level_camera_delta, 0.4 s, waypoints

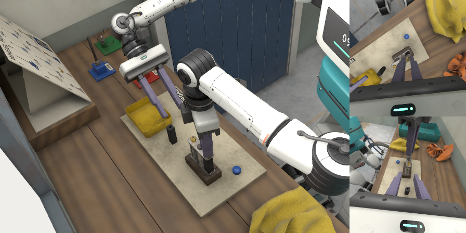R -109 722 690, 43 62 -66, -83 0 -55, 40. L -24 739 563, 0 100 0, 19 0 -98, 17. Camera 876, -10 73 67, 99 14 0

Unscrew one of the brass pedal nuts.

L500504500500573500500
